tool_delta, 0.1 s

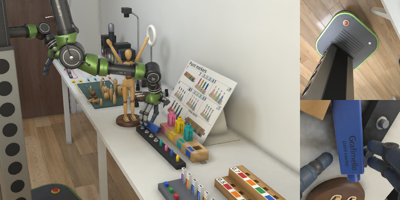R -5 656 1516, -24 95 -22, -51 -32 -80, 44, tips 0 -31 145, 12 30 147, -12 30 147. L -481 528 1846, 0 100 0, 95 0 -30, 126, tips 0 75 145, 12 -74 147, -12 -74 147. Base. Camera 697, 0 34 94, 100 -1 0

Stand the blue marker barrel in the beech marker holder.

R500500500500500500477t500512500i500488500m500488500 L500500500 B500500500
